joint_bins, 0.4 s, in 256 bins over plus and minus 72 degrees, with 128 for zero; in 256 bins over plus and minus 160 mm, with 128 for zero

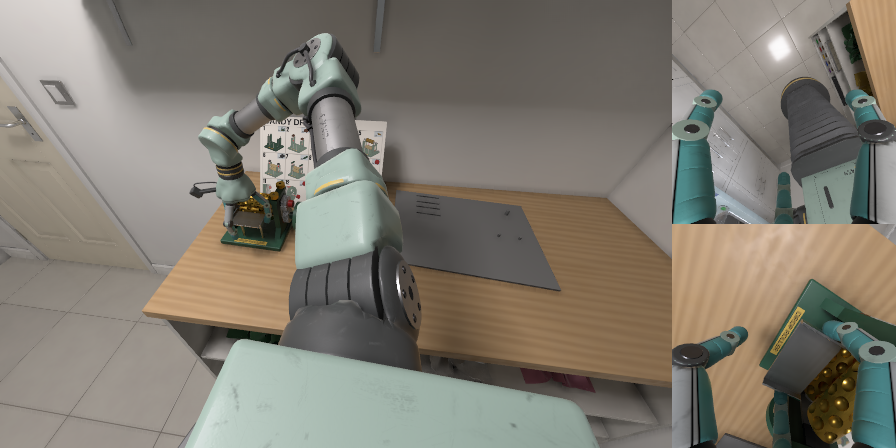R joints -30 114 -3 91 -81 66 -110, 386 -574 99, 1 4 -100, 0 -100 -4, 99, tips 0 -54 147, 53 25 147, -54 26 147. L joints 129 10 -94 76 -99 128 -68, 452 11 433, 0 0 -100, 0 -100 0, 142, tips 0 82 147, 71 -41 147, -71 -41 147. Torso joints 402. Base. Head -80 42. Camera 40 -86 583, 13 -73 -67, -98 -18 0

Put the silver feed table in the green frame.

128 128 128 128 128 128 128 222 128 116 128 147 139 128 110 139 128 128 128 128 128 128 128 128 255 128 128 128 128 128 128 128 128 128 128 128 128 128 128 128
